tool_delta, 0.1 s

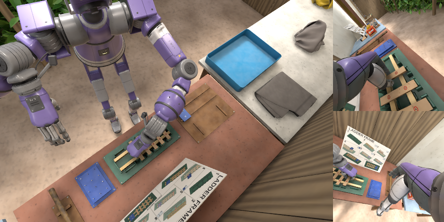R -291 588 221, 0 100 0, 42 0 -91, 96, tips 15 -12 123, 21 106 124, 4 106 125, -13 107 122. L -76 914 216, 0 100 0, 77 0 64, 6, tips 15 -32 124, 15 -60 126, 7 -45 64, -10 -42 57. Base. Camera 1770, 7 90 42, 100 -8 0

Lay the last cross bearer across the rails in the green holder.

R500500500 L501502503500501499494t501492498i501509497m500501501r500501501 B500500500
